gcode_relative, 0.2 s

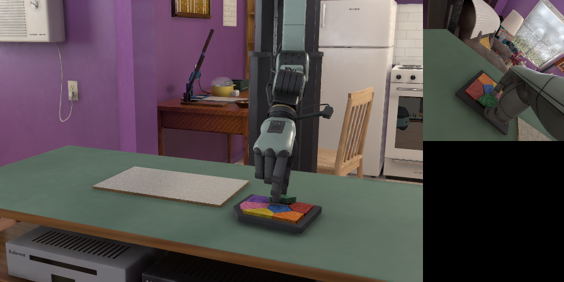R 676 -114 45, 8 -3 -100, 92 -37 9, 18, tips 19 30 148, 20 81 150, 8 54 76, -14 51 68. Base. Camera 1691 -251 389, -98 -1 -22, -1 100 0

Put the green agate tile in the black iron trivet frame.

G91 G1 X0.0 Y0.2 Z-2.4 A0.0 B0.0 C0.0 S3.2
